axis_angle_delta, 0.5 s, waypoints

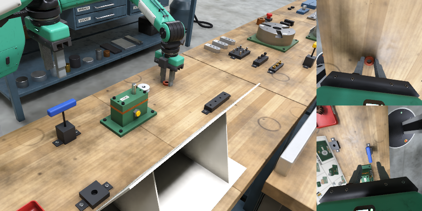R 494 -36 237, 1 3 -100, -97 23 0, 45. L 604 419 14, 0 0 -100, 97 -23 0, 30. Camera 985 -468 580, -34 74 -58, 88 46 7

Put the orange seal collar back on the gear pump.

right position: 0.0 0.0 0.0
left position: 0.0 0.0 1.6; gripper: 0.0
